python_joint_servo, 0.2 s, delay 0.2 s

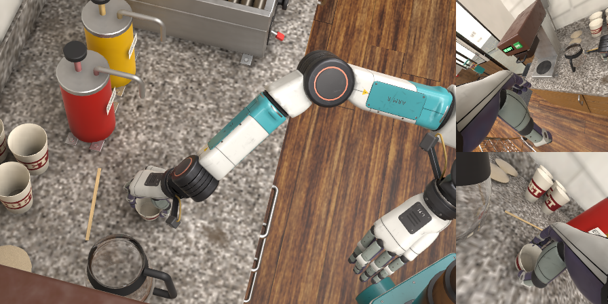R joints -60 141 29 67 87 -50 86, 668 -471 35, 0 0 -100, 59 -81 0, 54, tips 15 12 122, 21 79 123, 4 82 123, -12 77 120, -28 79 107. L joints 142 15 -86 88 99 -97 74, 448 -51 431, 0 0 -100, -100 0 0, 93, tips 15 10 122, 21 -103 119, 4 -105 123, -13 -106 119, -28 -102 98. Torso joints 354. Camera 966 190 1556, -30 -40 -87, -86 51 6
right.servo_j([-1.046, 2.455, 0.506, 1.167, 1.516, -0.872, 1.493])
right.gripper.move(0.054)
right.move_thumb(0.015, 0.012, 0.122)
right.move_index(0.021, 0.079, 0.123)
right.move_middle(0.004, 0.082, 0.123)
right.move_ring(-0.012, 0.077, 0.120)
right.move_little(-0.028, 0.079, 0.107)
left.servo_j([2.475, 0.267, -1.497, 1.539, 1.734, -1.695, 1.290])
left.gripper.move(0.093)
left.move_thumb(0.015, 0.010, 0.122)
left.move_index(0.021, -0.103, 0.119)
left.move_middle(0.004, -0.105, 0.123)
left.move_ring(-0.013, -0.106, 0.119)
left.move_little(-0.028, -0.102, 0.098)
torso.move(0.354)

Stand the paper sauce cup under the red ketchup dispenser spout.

right.gripper.move(0.036)
right.move_thumb(0.016, 0.023, 0.120)
right.move_index(0.020, 0.067, 0.122)
right.move_middle(0.004, 0.075, 0.122)
right.move_ring(-0.012, 0.071, 0.120)
right.move_little(-0.028, 0.074, 0.108)
